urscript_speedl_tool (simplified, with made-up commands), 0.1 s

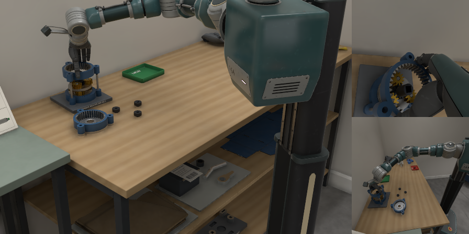R -348 607 1563, 3 100 -5, -23 6 97, 96, tips 16 -9 123, 21 112 119, 4 112 122, -13 108 121, -29 106 100. Base. Camera 731, 0 45 89, 100 -1 0

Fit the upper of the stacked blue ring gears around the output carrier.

speedl(in_tool([0.000, 0.001, 0.024, 0.00, 0.00, 0.00]), a=5)
rq_move(13)
set_thumb([-0.017, -0.005, 0.000])
set_index([0.000, 0.000, 0.000])
set_middle([0.000, 0.000, 0.000])
set_ring([0.000, 0.000, 0.000])
set_little([0.000, 0.000, 0.000])
set_base([0.000, 0.000, 0.00])
